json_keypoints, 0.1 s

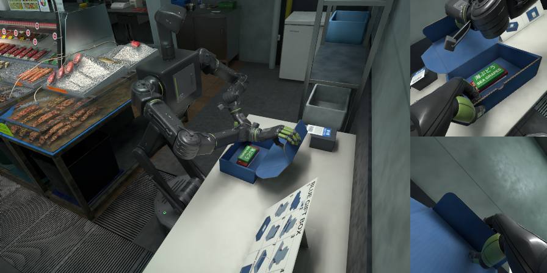R 641 -16 200, 88 0 -47, 47 17 87, 39, tips 15 19 124, 21 77 125, 4 69 125, -12 70 122, -28 71 110. L 352 75 61, -4 -24 -97, -99 15 1, 0, tips 15 -39 124, 21 -53 125, 5 -52 124, -13 -50 122, -27 -52 109. Base. Camera 813 -859 870, -47 65 -60, 84 54 -7
{"right": {"points": [535.3, -16.0, 256.5, 627.2, -21.4, 174.0, 654.9, -11.5, 225.6], "thumb": [14.9, 18.6, 124.3], "index": [21.0, 76.6, 125.0], "middle": [3.6, 69.3, 125.1], "ring": [-12.4, 69.5, 121.5], "little": [-27.8, 71.4, 109.5]}, "left": {"points": [357.2, 103.8, 177.5, 342.1, 76.7, 61.1, 361.9, 73.7, 61.0], "thumb": [15.3, -38.7, 123.9], "index": [21.2, -53.2, 125.0], "middle": [4.7, -52.1, 123.9], "ring": [-12.6, -49.8, 121.8], "little": [-27.4, -51.7, 109.2]}, "base": [0.0, 0.0, 0.000]}

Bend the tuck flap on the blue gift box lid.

{"right": {"points": [536.0, -16.3, 254.6, 633.3, -20.1, 182.1, 650.4, -14.0, 214.0], "thumb": [15.9, 39.6, 120.3], "index": [21.0, 68.6, 124.0], "middle": [4.6, 66.3, 124.1], "ring": [-12.4, 67.5, 121.6], "little": [-27.8, 70.4, 109.5]}, "left": {"points": [356.7, 104.5, 178.4, 341.6, 77.0, 62.2, 361.4, 74.0, 62.0], "thumb": [17.3, -52.5, 119.8], "index": [20.3, -46.2, 122.0], "middle": [3.8, -50.2, 123.8], "ring": [-12.6, -49.4, 121.7], "little": [-29.5, -51.8, 109.3]}}
